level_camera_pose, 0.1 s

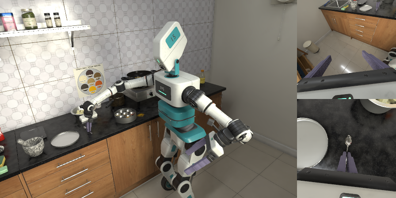R -541 834 1370, -23 94 25, 74 0 68, 6. L 142 618 700, -73 68 10, 20 8 98, 128. Base. Camera 849, -2 40 92, 100 6 0
R365709593477594525574500568006 L535654425427568510520508598128 B500500500

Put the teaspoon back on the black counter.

R365709593477594525574500568018
